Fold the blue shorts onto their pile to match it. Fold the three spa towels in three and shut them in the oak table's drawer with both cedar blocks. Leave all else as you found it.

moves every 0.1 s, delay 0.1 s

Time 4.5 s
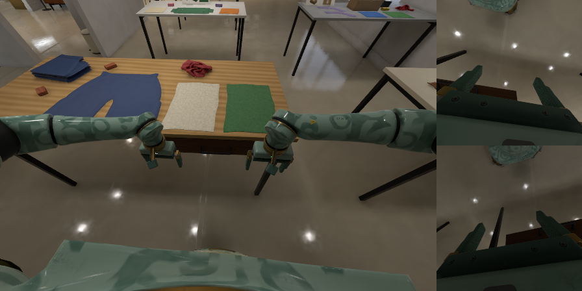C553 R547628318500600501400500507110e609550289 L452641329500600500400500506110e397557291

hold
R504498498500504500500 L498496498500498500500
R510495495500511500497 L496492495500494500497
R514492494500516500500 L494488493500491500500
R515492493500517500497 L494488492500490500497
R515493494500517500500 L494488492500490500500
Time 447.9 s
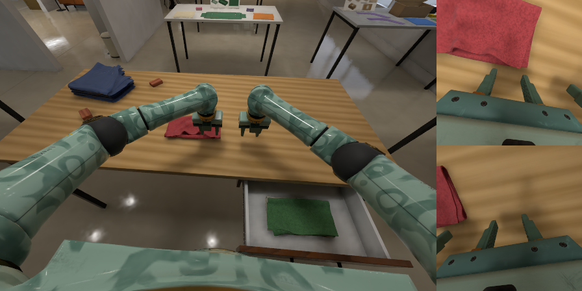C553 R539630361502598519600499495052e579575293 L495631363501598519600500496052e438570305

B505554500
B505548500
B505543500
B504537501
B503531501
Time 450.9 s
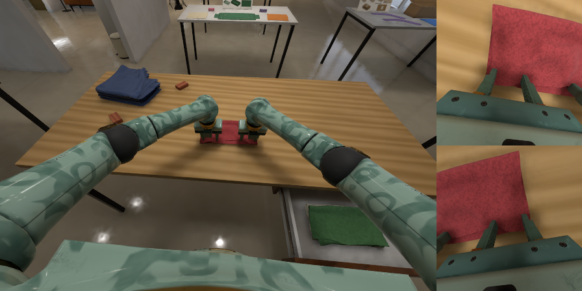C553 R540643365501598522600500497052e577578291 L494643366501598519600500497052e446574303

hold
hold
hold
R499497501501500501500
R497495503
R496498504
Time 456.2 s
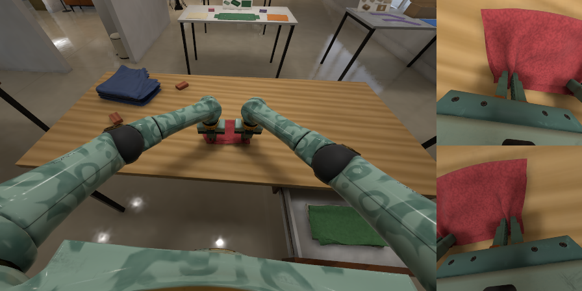C553 R536644367499597524600502497008e571578293 L497644366501598519600499497009e449574303

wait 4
R502500498499500499500 L496500499
R502495496499499498500 L496495498500499501500
R503492496499499498500 L497491497
R503489496499499499500 L497488497500499501500
R503488496499499499500 L497488497500498501500
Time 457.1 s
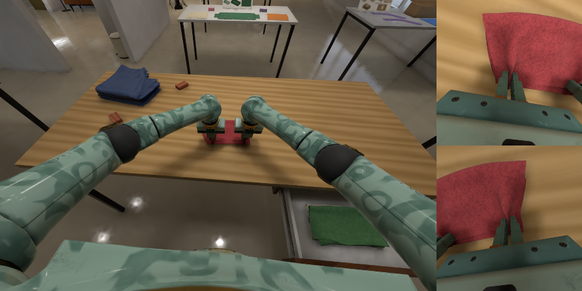C553 R535641365499597522600501498008e574577292 L497640364501598520600499498008e446574303

R503488496499499498500 L498488497
R502488496499499498500 L498488497501499501500
R502488496499499499500 L497488498501499502500
R502488496499499499500 L497489497
R502489496 L498489497500499501500
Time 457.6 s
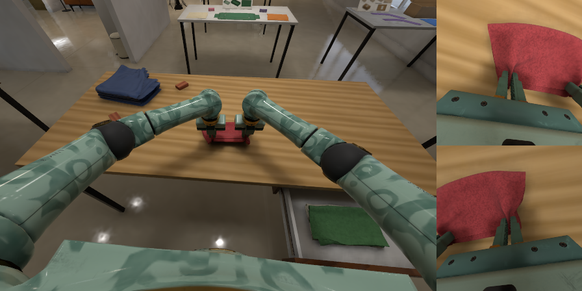C553 R535635364500598521600500500008e576576292 L497635363500598521600500500008e444572304

R503493497499499499500 L498493499
L497497500
hold
R502500500
hold
hold
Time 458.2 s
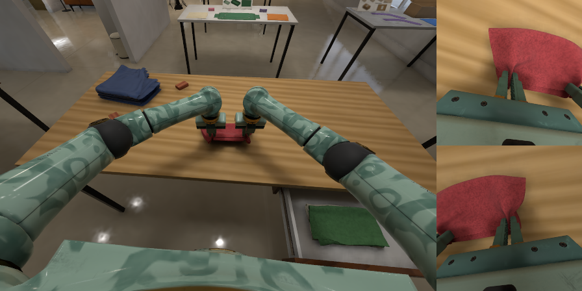C553 R535633363500598520600500501008e577576292 L497633362500598520600500501008e443571304

R502493492 L497493493
R501487485499501499500 L497486486499500501500
R500484481 L496483483
R500484481498501499500 L496484483499501501500
R499484481 L497484483
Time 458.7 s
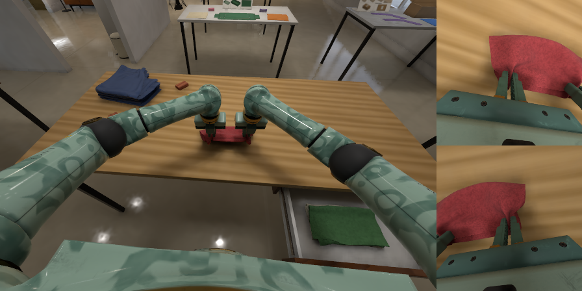C553 R535627357500598520600500500008e583576291 L497627357500598520600500501008e437570304

R499484481498500499500 L497484483498501501500
R500485480498500499500 L497485482
R499486479498501499500 L497486481
R499489477498501499500 L497488478498501500500
R498491475498501499500 L496490477497501501500
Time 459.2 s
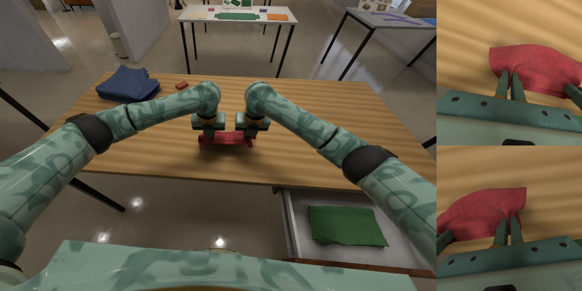C553 R534620348501598518600500499008e587575290 L496620348500598519600500499008e432568304

R498492473498501499500 L496492475498501501500
R498493472497501500500 L495493474498501501500
R498494472497501500500 L495493474498501500500
R498494472497501499500 L496494474497501500500
R498494472 L496495473
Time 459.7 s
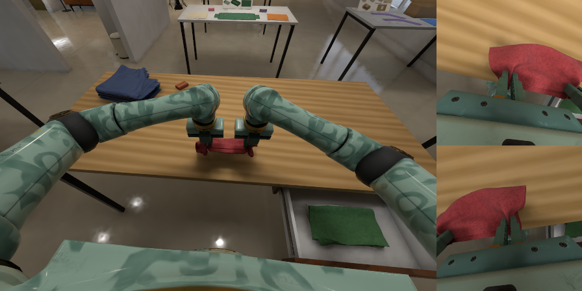C553 R532616332501599514600500497008e594574289 L495616334501599515600500497008e425565304

R498495472498501499500 L495495473498501501500
R498497472497501500500 L495496473497501501500
R498498472497501500500 L495498474497501501500
R498499472497501499500 L496499474497501501500
R498499474497501499500e503499499 L496499475498502501500
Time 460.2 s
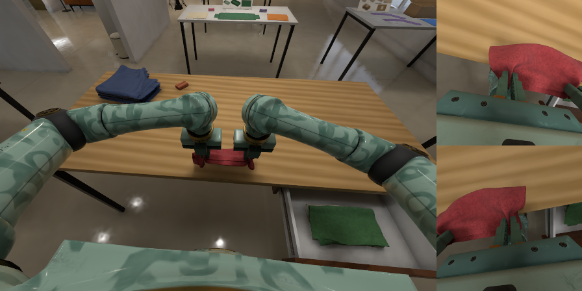C553 R531614319501599511600500495008e597572289 L493614321500599511600500496008e422564303

R499499483 L497499484
R500500493
hold
hold
hold
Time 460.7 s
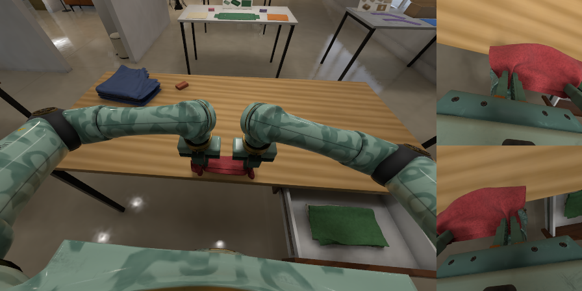C553 R530614312501600508600499494008e598572288 L493614314500600509600500495008e421563303

hold
hold
hold
hold
hold
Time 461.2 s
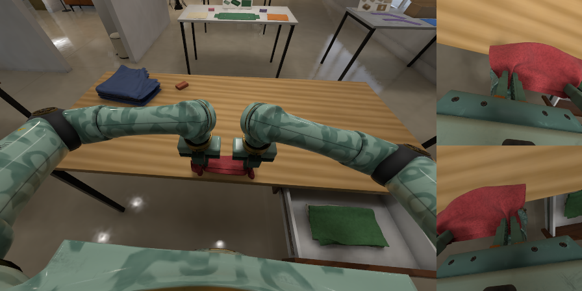C553 R530614312501600508600499494008e598572288 L493614314500600509600500495008e421563303

B500498500
B499494500
B498489500
B498483500
B497476500
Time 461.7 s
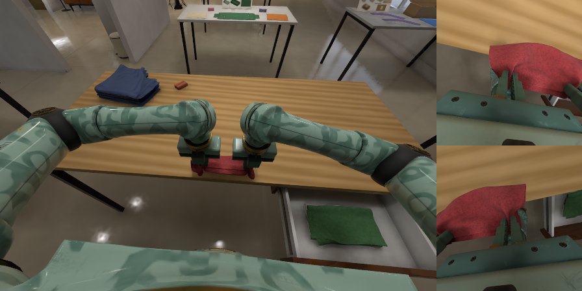C553 R530614312502600508600499494008e599572288 L493614314500600509600500495008e422563303

L500500500 B496471500
B496466500
L500499499 B495462500
B494458500
B494454500
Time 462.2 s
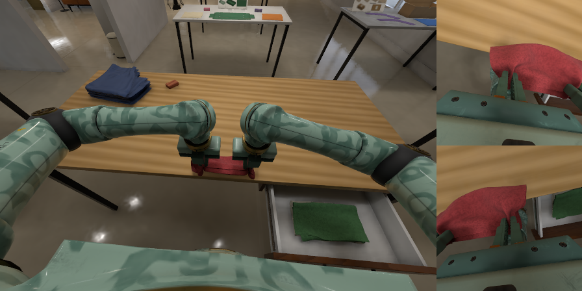C553 R530614312501600508600499494008e600572288 L493614314500600509600500495008e423563302

B494450500
B493447500
B493446500
B492444501
B492443501
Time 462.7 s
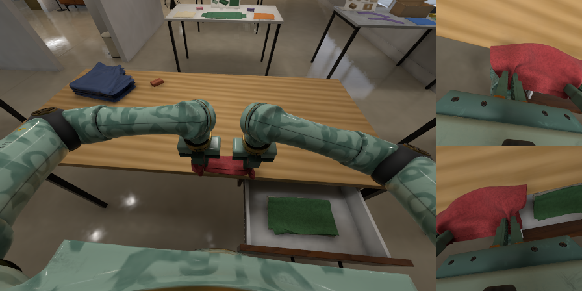C553 R530614312501600508600499494008e601572288 L492614314500600509600500495008e424563302

B493442500
B493442500
B492443500
B492445500
L498499499500500500500 B493446500
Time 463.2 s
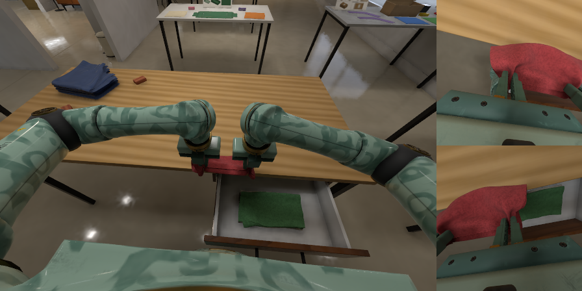C553 R530614312501600508600499494008e597572288 L492614314500600509600501495008e420563303

B493448500
B494452500
L499500500 B494456500
B495459500
B495463500
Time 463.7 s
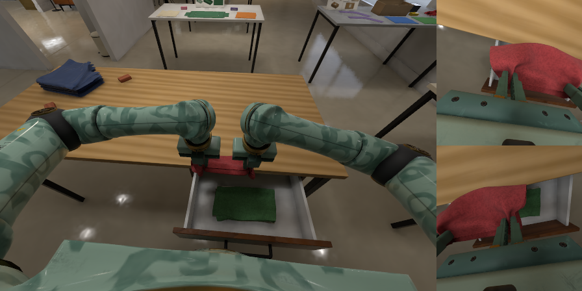C553 R530614312501600508600499494008e600572288 L492614314500600509600500495008e423563303

B496469500
B496474500
B497479500
B498484500
B499490500
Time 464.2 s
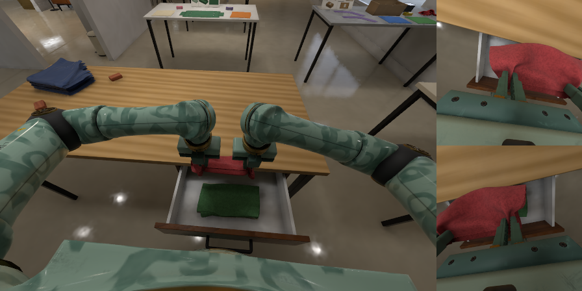C553 R530614312501600509600499494008e598572288 L492614314500600509600500495008e421563303

hold
hold
hold
hold
hold
